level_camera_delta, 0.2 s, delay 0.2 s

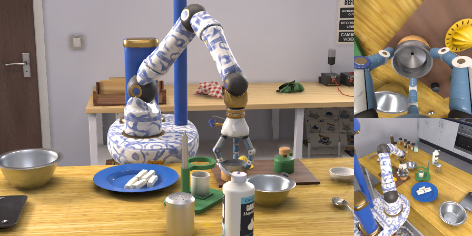R 179 578 1766, 0 100 0, 94 0 35, 74, tips 0 -46 146, 38 21 146, -39 22 146. Base. Camera 641, 0 24 97, 100 1 0

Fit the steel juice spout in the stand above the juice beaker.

R495444492500500500485t500510498i485493497m515492497
